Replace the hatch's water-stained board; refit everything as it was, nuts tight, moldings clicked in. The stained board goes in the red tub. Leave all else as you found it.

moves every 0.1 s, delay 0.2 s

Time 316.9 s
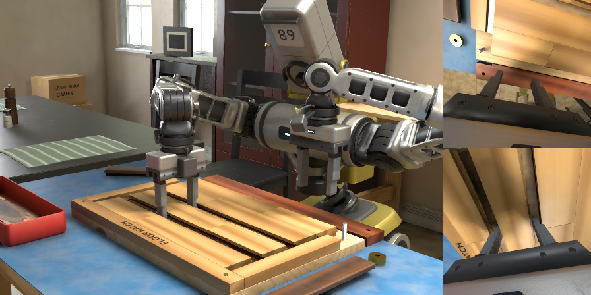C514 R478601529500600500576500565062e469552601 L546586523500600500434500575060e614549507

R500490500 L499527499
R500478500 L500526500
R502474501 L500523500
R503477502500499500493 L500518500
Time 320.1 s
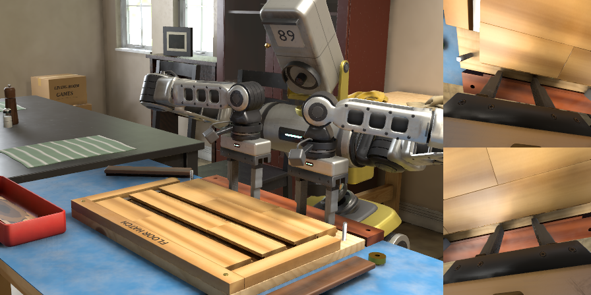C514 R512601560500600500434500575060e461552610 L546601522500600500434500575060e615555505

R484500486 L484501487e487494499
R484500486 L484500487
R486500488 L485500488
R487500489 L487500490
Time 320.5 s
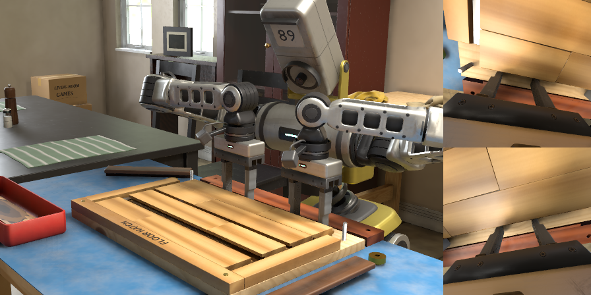C514 R507601555500600500434500575060e461553610 L540601518500600500434500575060e610554504

R489500490 L489500492500500500500
R491501492 L492500493
L495501496
L496501496
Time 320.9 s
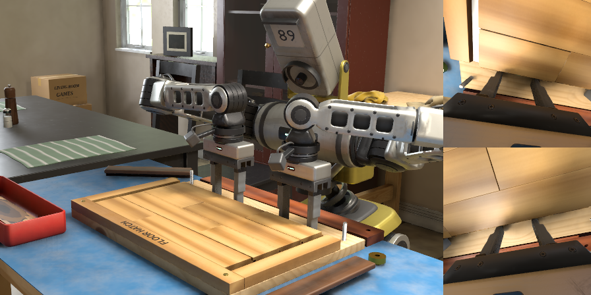C514 R503601551500600501434499575060e461554609 L536601514501600500434500575060e606553504

hold
hold
R500500500 L501500500
R505498504 L506499503
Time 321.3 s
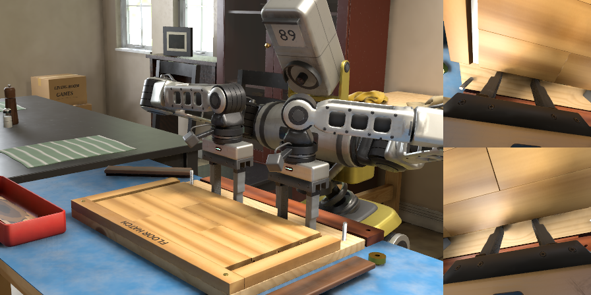C514 R503601551500600501434499575060e461554609 L536601514501600501434500575060e606553504

R506492506 L508496505
R505486505 L507492505
R502482503 L503486502
R500478502500500500504 L501481500
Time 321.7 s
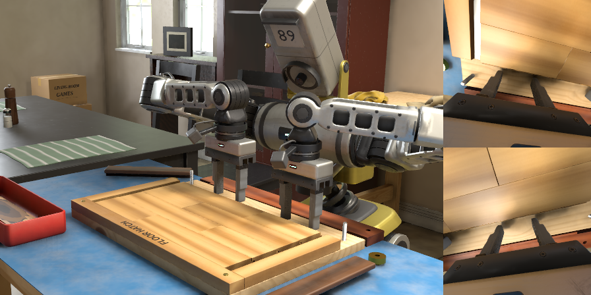C514 R504598553499600500435500576060e461552610 L538599515500600500434500575060e609553504

R496481507500501500500 L500480498
R491487512500503500500 L501484496500500500504e500492503
R485494521500508500500 L501489490
R479498529500512500500e482498532 L502493484
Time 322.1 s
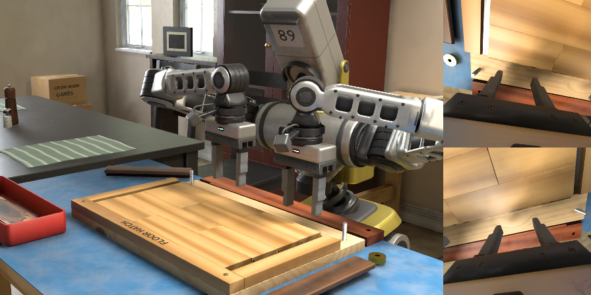C514 R503590556499600500436500577064e461549613 L538592515500600500434500575063e609550505

R473500537500515499500e479499542 L503498477
R470500542500516500500 L505500470
R469501544500516500500 L506501462
R469501544501516500500 L507501457
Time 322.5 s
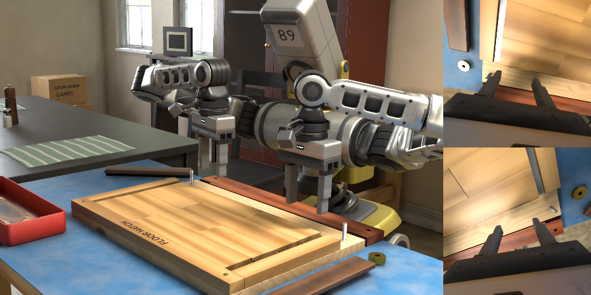C514 R492590571500600499454500589064e452549630 L540590505500600500434500575064e610551505

R469500544501517500500 L507500456
R469500544501517500500 L506500456
R468500544500516500500e498512554 L506501456
R469500544500516500500e503511554 L506501457
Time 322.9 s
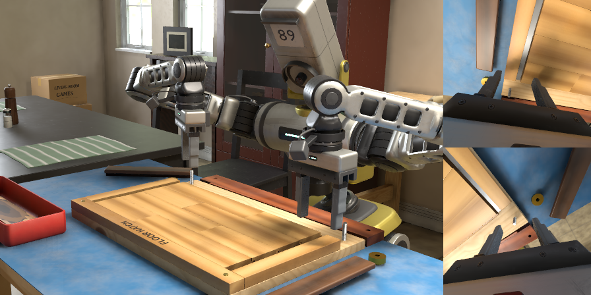C514 R478590590500600500478500597064e447553653 L543590486500600501434499575064e610554504

R471500542501515500500 L505500463
R473501537501514500500 L504500471
R480502527501511500500 L503503480
R487503518501507500500 L502505486
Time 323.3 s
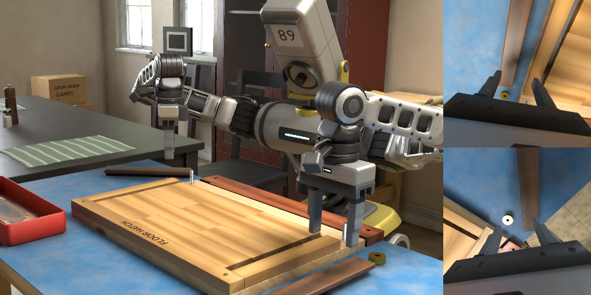C514 R465590608500600499500501600064e448559675 L545590470500600501434499575064e606555503

R493507509 L501508492e499499500
R497510504500501501500 L500509497
R499507501 L499505500
R500502500500500500500 L500502500
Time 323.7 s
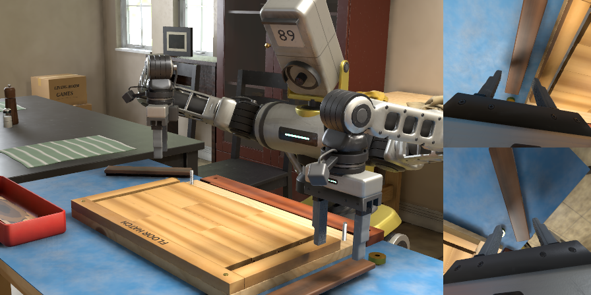C514 R461593614500600500507500600064e450563680 L546593466500600500434500575064e605555503

hold
R500500500
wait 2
R490504501 L492503494
R481508502 L485507488
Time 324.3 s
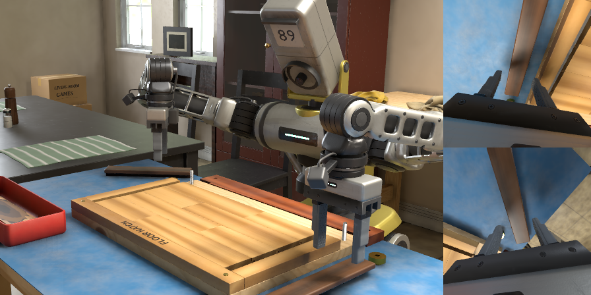C514 R461593614500600500507500600064e450563681 L546594466500600500434500575064e606555503

R480511502 L484511488
R486513501 L489513491
R493515501 L495515495
R497515500 L498515498
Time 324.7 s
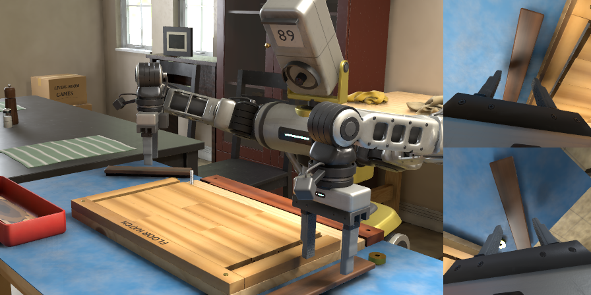C514 R454598614500600500507500600064e450566683 L540598461500600500434500575064e598556502

R500510500 L500510499
R500505500 L500505500
R500502500
L500501500
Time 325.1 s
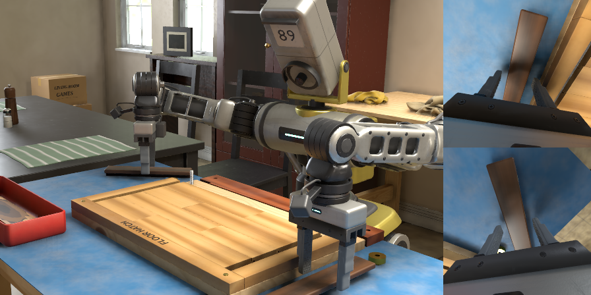C514 R453603614500600500507500600064e451567684 L540602461500600500434500575064e598558502

hold
R500500500500500500460 L500500500500500500460
R500500500500500500460 L500500500500500500460
R500500500500500500460 L500500500500500500460
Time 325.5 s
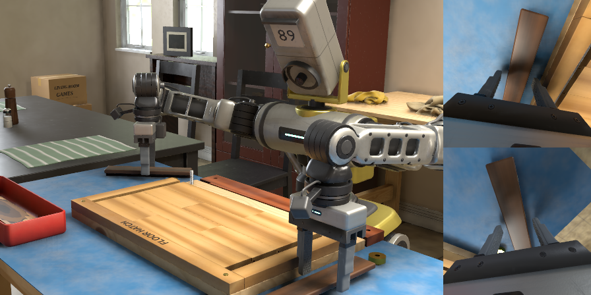C514 R453603614500600500507500600049e451568684 L540603461500600500434500575059e598558502

R500500500500500500490 L500500500500500500490
R500500500500500500490 L500500500500500500490
R500500500500500500490 L500500500500500500490
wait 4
R500489500 L500493500
R500477500 L500485500
R500472500 L500478500
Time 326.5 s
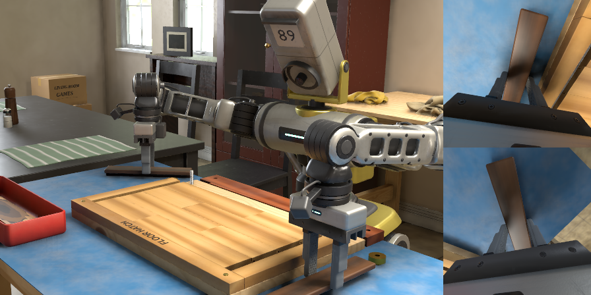C514 R453602615500600500507500600041e450567683 L540603461500600500434500575041e598558502

R500473499e499488493 L500476500
R501478494e498487490 L499479501
R501485488500499500500 L499483502
R501493481500493500500 L497487503
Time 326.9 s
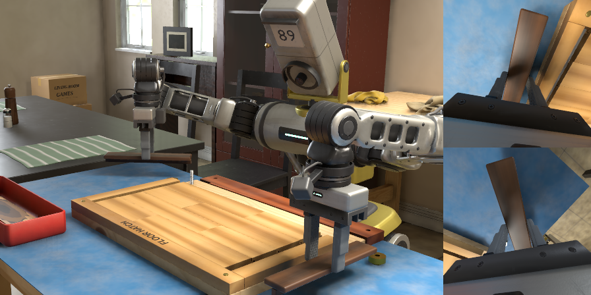C514 R453591614500600500507500600041e450562680 L540593461500600500434500575041e596554503

R501497473500487500500 L495490506
R501500463500483500500 L492494509
R501501454500481500500e495486460 L490498511
R502501450500481500500e498483457 L486500515
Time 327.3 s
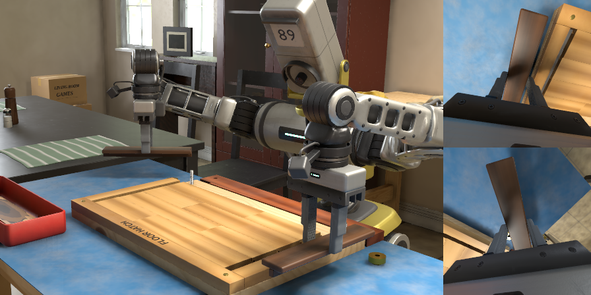C514 R454588604500600500494500600041e447559669 L538588463500600500434500575041e594552503

R502500449499481500500e500486455 L483501520
R502501449499480500500e502491454 L481501522
R501501449499480501500 L481501521
R502501450499481501500 L485501517
